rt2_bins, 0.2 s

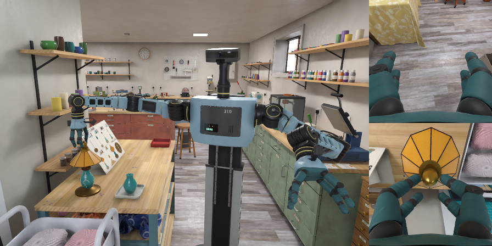R 278 -697 1070, 0 0 -100, 94 33 0, 31, tips 19 -24 131, 19 24 132, -19 22 131, -19 -22 131. L 599 346 1109, 81 14 -57, 17 -98 0, 112, tips 19 66 131, 19 -66 131, -19 -66 131, -19 66 131. Base. Camera 1242 193 1441, -93 -31 -21, -32 95 1

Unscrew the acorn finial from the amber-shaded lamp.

0 121 129 128 129 128 37 186 128 128 128 128 128 128 128 128 128 128 128 128 128 128 128 128 128 128 0 128 128 128 128 128 128 128 128 128 128 128 128 128 128 128
